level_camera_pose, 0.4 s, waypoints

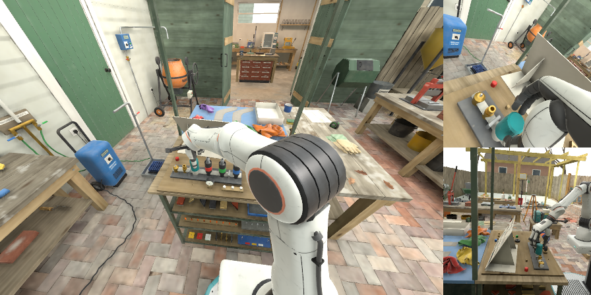R -156 583 589, -1 100 3, -26 -4 96, 58, tips 21 27 177, 34 106 178, 9 106 178, -14 58 93, -30 55 85. Base. Head 6 40. Camera 711, 0 64 77, 100 0 0
R461646397499600503474496596058t500500500i500500500m500500500r500500500l500500500 B500500500 E500500

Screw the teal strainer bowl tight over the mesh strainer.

R461646397499600502458497591047t500506500i500494500m500494500
